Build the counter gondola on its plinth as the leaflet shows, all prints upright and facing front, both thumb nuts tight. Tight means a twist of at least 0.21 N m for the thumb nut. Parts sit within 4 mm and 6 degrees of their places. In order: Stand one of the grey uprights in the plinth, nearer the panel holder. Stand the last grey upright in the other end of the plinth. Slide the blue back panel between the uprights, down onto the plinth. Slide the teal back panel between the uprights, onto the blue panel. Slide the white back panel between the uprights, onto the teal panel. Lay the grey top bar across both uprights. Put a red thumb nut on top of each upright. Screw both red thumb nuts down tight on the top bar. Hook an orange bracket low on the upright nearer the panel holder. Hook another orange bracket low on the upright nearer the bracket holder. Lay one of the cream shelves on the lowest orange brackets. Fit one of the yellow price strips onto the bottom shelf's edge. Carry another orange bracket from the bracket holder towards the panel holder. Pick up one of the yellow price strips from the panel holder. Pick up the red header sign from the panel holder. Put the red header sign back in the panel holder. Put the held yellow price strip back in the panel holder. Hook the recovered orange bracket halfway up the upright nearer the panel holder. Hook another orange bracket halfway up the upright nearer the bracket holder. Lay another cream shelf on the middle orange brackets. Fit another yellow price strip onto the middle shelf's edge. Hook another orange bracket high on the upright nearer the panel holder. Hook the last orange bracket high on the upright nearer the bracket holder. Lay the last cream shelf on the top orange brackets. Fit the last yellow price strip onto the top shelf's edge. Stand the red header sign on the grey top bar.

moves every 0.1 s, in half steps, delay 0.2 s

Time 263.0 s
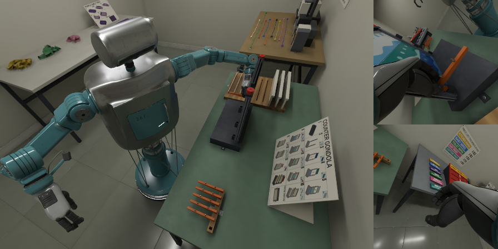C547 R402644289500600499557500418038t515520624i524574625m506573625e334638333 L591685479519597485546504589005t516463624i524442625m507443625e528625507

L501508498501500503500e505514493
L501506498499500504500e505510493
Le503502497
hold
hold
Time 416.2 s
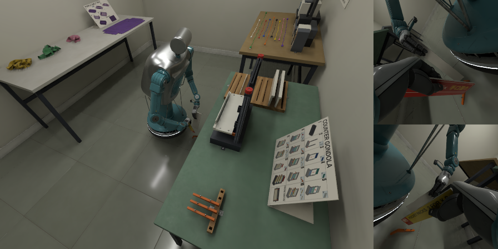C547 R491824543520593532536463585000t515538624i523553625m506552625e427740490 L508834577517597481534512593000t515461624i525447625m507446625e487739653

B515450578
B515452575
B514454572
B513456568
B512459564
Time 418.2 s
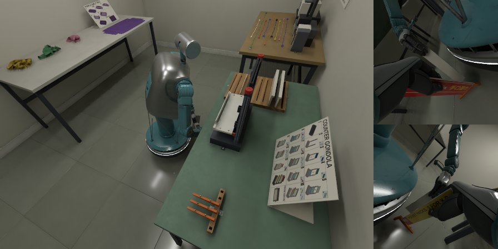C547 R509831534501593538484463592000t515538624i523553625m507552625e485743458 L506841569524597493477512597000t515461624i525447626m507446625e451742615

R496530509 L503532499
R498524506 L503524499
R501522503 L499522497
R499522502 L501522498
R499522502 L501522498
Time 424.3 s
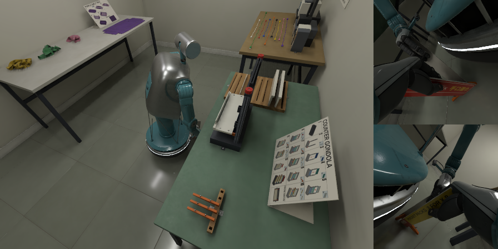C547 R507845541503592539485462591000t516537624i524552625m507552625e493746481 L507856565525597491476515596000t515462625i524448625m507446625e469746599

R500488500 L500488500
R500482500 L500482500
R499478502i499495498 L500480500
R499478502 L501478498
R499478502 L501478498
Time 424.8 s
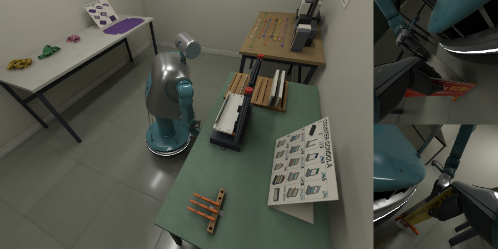C547 R507842541502592539485461591000t515537624i524552625m507551625e489746475 L507852564525596491476515596000t515462625i524448625m507446625e462746602

R498478499 L498478499
R500478500 L500478500
R500480500 L501480498
R500486500 L501488498
hold
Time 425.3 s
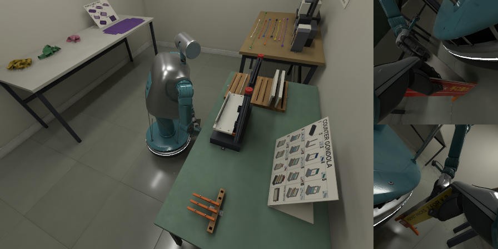C547 R507837541502592539485461591000t516537624i524552625m507551625e486745468 L507847564525596491476515596000t515462625i524448625m507446625e456744607

L500498500
hold
hold
Lt504478491m499507497
hold
hold
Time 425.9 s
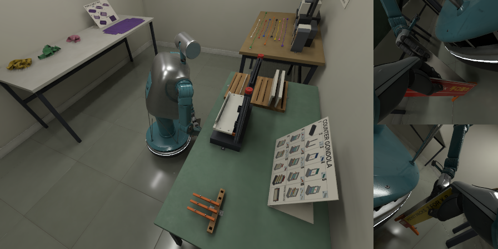C547 R507836541502592540485461591000t516537624i524552625m507551625e486745468 L507846564525596491476515596000t515462625i524448625m506446625e455744608

R502486501 L502486501496500500500
R507472498504498500500 L505472504
R508468497 L506468507494500500500
R508468497506500500500 L506468507
R507468498t502519492i499496499 L506468507494500498500
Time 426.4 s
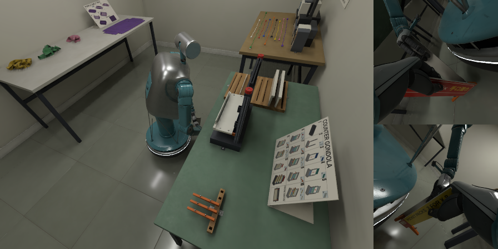C547 R508832541502592540484461591000t516537624i524552625m507551625e485744463 L507842565525596489476517595000t515462625i524448625m506446625e453743612

R508468497506500502500 L506468507494500498500
R508470497 L507468505494500500500
R507470498506500500500e494494483 L507468505494502500500
R507468498e493494485 L506468507494500500500
R509468499e496494481 L506468507494500500500
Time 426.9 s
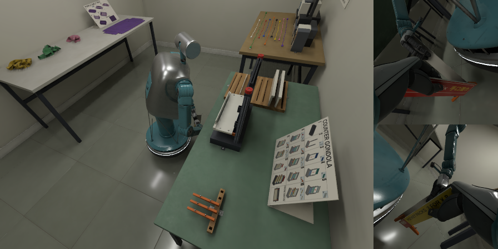C547 R510824540502590543485458590000t516537624i524552625m507551625e485742457 L509834567526596486476521595000t515462625i524448625m506446625e450741619

R510468497504500500500 L509468505494500498500e489494513
R508470497506500500500 L509470505494500498500
R507470498 L506468507494500500500
R507470498 L506470507494500500500
R507468498504498500500 L507470505494500500500
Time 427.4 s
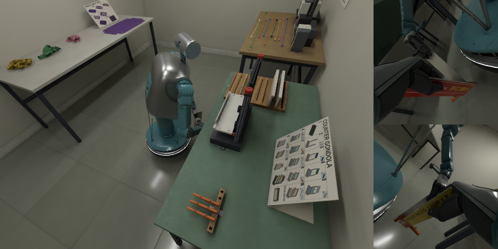C547 R512815539502590545485456589000t516537624i525552625m507551625e485741451 L511825569526595482476524594000t515462625i524448625m506446625e447738624

R507470498506498500500 L507470505494502498500
R504480500 L505480504
hold
hold
hold
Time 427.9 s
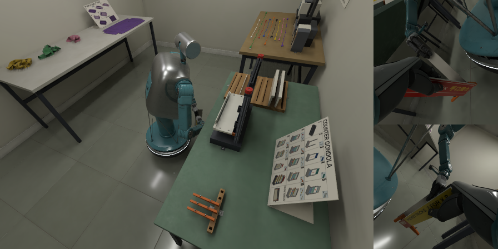C547 R514810539502589546485455588000t516537624i525552625m507551625e486739448 L512820570527594479477527593000t515462625i524448625m506446625e447736628

hold
R499500502502500501500 B499498499
B497492495
R500498500 B493485488
B489477481
B486470476
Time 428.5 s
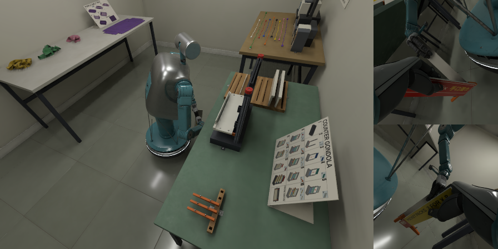C547 R513810534502589546487455588000t516537624i525552625m507551625e483739443 L512820565527594479478527594000t515462625i524448625m506446625e448736624

B483464471
B479458465
B476453461
B474449457
B472445454
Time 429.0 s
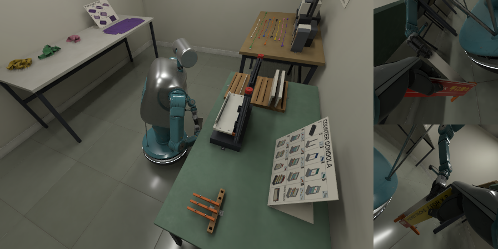C547 R506810502508589545497455589000t516537624i525552625m507551625e466739415 L509820533524594476490527596000t515462625i524448625m506446625e452736599

B470442452
B469440450
B469440449
B469440449
L498498499497500501500 B470441451
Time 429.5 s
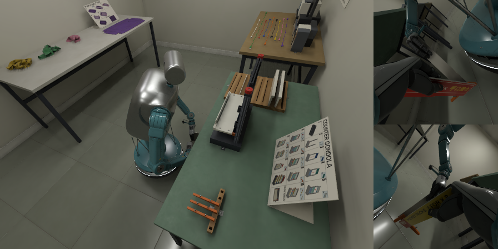C547 R486810449517589543516455588000t516537624i525552625m507551625e432739377 L495820479518594471510527596000t515462625i524448625m506446625e453736560

B471442452
L500500500t502478491 B472445454
B474449457
B477454462
B480459466
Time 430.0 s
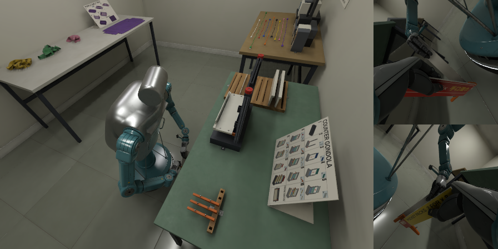C547 R462810412524589539530455584000t516537624i525552625m507551625e392739346 L475820439513594469525527593000t515462625i524448625m506446625e447736522

B483465471
B486471476
B490478482
B493486488
L500498500497500501500 B497494494
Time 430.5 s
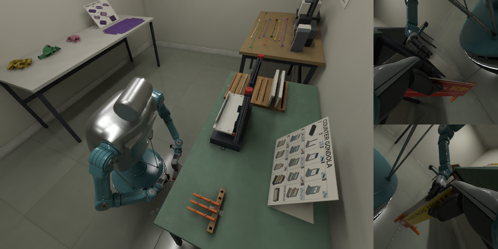C547 R444810390528589537539455580000t516537624i524552625m507551625e367739332 L460820416510594467535527590000t515462625i524448625m506446625e440736501

hold
hold
hold
hold
R500500500500500500500 L500500500
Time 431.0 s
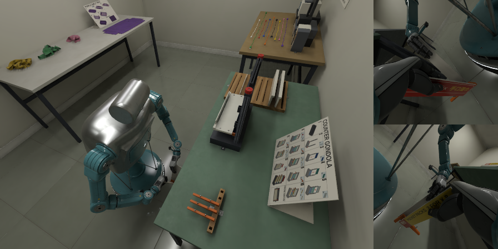C547 R442810388528589536540455580000t516537624i525552625m507551625e365739331 L459820414509594467536528589000t515462625i524448625m506446625e440736499

R500498500 L500498500
R500492500e501492498 L501492498e502492501
R502484501e501486498 L501484498498500499500e504484501
R503476499e501478498 L503476499e502478501
R501472498e500474500 L500472500e499474502
R500466500501500498500e499466502 L500464500e498468499
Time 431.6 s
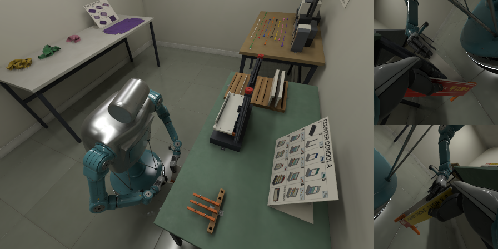C547 R442807388528589535540455580000t516537624i525552625m507551625e365736330 L459817414510594466536528589000t515462625i524448625m506446625e440734500

R500460500e499460502 L501458498e498462499
R502454501e500456500 L501454498e497458501
R502448501e499456497 L500450500e500456506
R500444500e496456494 L500446500e501454509
R500452500e498458499 L500452500e499458504
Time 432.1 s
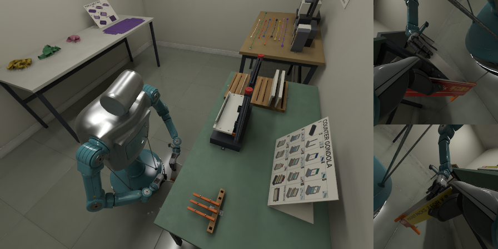C547 R442797388529589535540455580000t516537624i525552625m507551625e365726329 L459807414510594466536528589000t515462625i524448625m506446625e440723500

R502458501e500460506 L500458500e496460500
R499456502503498499500e499460504 L498458499e496460500
R499458502e499460504 L498458499e496460499
R500460500e499458504 L500458500e496460499
R502458501501500498500e498458506 L501456498e496458499
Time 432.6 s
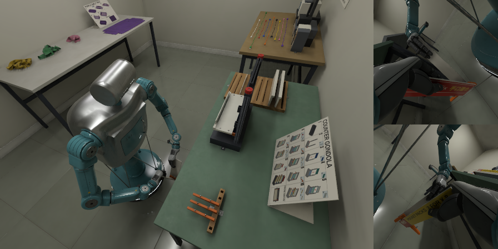C547 R442784388529589536539455580000t516537624i525552625m507551625e365714329 L459794414510594466536528589000t515462625i524448625m506446625e440712501

R500458500e498458506 L501458498e496458499
R499456502e498458506 L500458500e496458499
R499458502e498458506 L498458499e494458498
R500460500e499458508 L500460500e494460498
R500456500e499458504 L500458500e496458499
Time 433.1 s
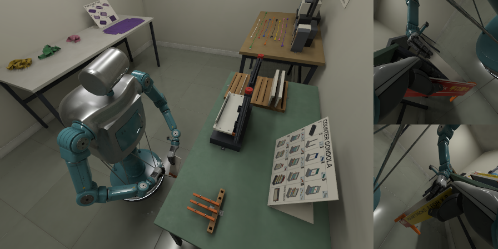C547 R442773388529589535539455580000t516537624i525552625m507551625e364703330 L459783414510594466536528589000t515462625i524448625m506446625e439701501

R500456500e499458504 L500456500e496458500
R500458500e498458506 L500458500e496458499
R500460500e499458508 L498460499e497460497
R500460500e500458506 L498460499e495458496
R499458502t502519493i498495498e500458506 L498460499e495458496
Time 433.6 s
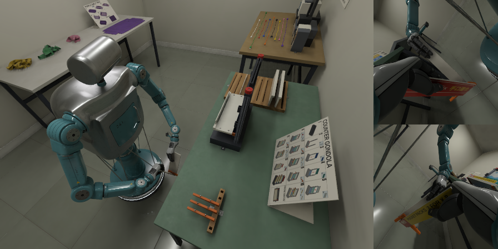C547 R442762388529589535539455580000t516537624i525552625m507551625e364692331 L459772414510594466536528589000t515462625i524448625m506446625e438690500

R499454502e499456504 L500456500e496458499
R501456503e499456504 L500456500e496458499
R502458501e500458506 L500458500500500500500e496458499
R500460500e499458508 L500460500e497458497
R500458500e498456506 L500458500e496456499
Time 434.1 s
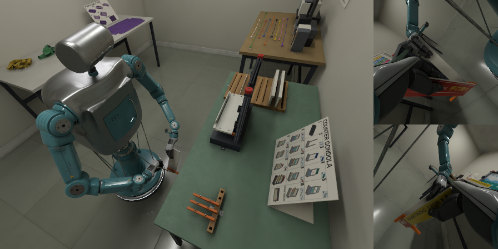C547 R442751388529589535539455580000t516537624i524552625m507551625e364680333 L459761414510594466536528589000t515462625i524448625m506446625e437679500

R500458500e500456506 L498458499e497458497
R500456500e500456504 L498458499e497458497
R500456500502500501500e499456504 L500456500e496456499
R500456500e499456504 L500456500e498456499
R499460502e500458506 L498460499e497458497
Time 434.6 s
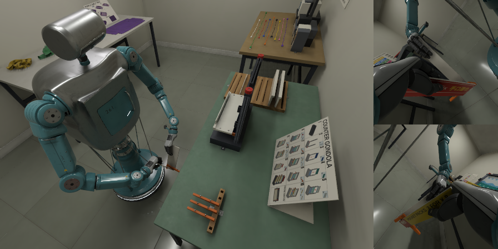C547 R442740388529589536539455580000t516537624i524552625m507551625e364668334 L459750414510594467536528589000t515462625i524448625m506446625e436667499

R499462502e500458506 L498462499e495460496
R500458500e499458504 L500458500e498458499
R500458500e499458504 L500458500e499458497
R500458500e500458504 L500458500e499458497
R499460502e500458504 L498460499t504478491m500508495e497458497
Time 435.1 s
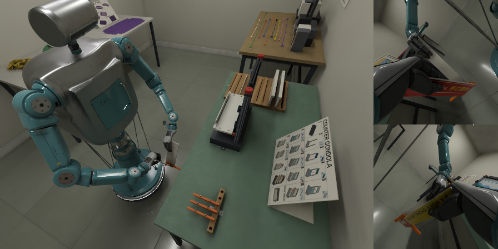C547 R442729388529589536540455580000t516537624i524552625m507551625e364657335 L459739414510594467536528589000t515462625i524448625m506446625e436656498

R499460502e500458504 L500458500e499458497
R499460502e500458504 L500460500e500458496
R500458500e501456503 L500460500m499507497e500458496
R500460500e500456504 L498460499e498458495
R500464500e503458508 L498464499499500502500e497458492
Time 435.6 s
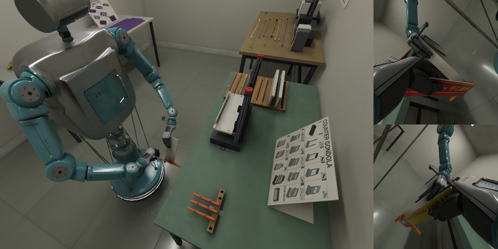C547 R442718388529589536540455580000t516537624i524552625m507551625e365645335 L459728414510594467536528589000t515462625i524448625m507446625e436644498

R499472502e504462512 L498472499e496462488
R500478500e503472508 L500478500e499472491
R500484500e501482503 L498484499e501482498
R500490500e501490498 Le502490501
R500496500503500499500
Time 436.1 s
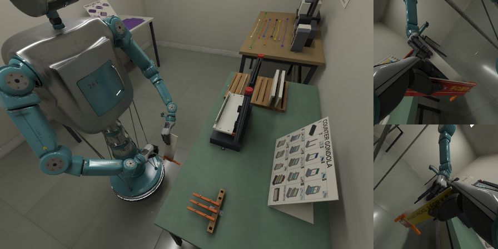C547 R442710388529589536540455580000t516537624i524552625m507551625e366636337 L459720414509594467536528589000t515462625i524448625m507446625e435636496

hold
hold
hold
L500498500
R500494500 L500496500
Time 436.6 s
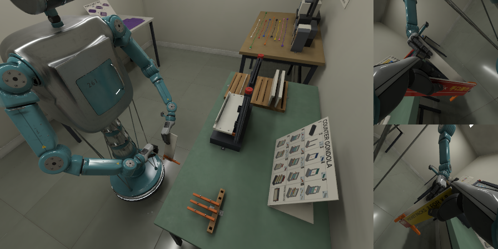C547 R442710388529589536540455580000t516537624i524552625m507551625e366636337 L459720414509594467536528589000t515462625i524448625m507446625e436635496

R502488501 L500490500
R502486501 L500486500
R502484501 L501484498
R500482500 L503482499
R501476498 L503476499
R502472501 L503472499
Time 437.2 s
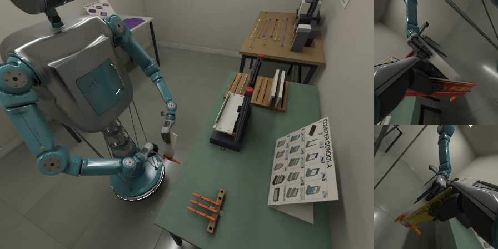C547 R442707388529589536540455580000t516537624i524552625m507551625e365635334 L459717414509594467536528589000t515462625i524448625m507446625e437634498

R502470501 L501470498
R504458500 L501460498
R505438498 L503440497
R505424498 L505424498
R504420500 L505420498
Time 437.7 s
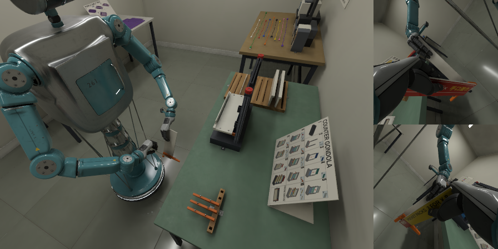C547 R443698388529589536540455580000t516537624i524552625m507551625e364631327 L459708414510594467536528589000t515462625i524448625m507446625e442629505

R506420500 L506420496e530464528
R507420498 L506420496e525466524
R507420498 L506420496e523468524
R507420498 L506422496e520468520
R507422498 L504422495e519470518
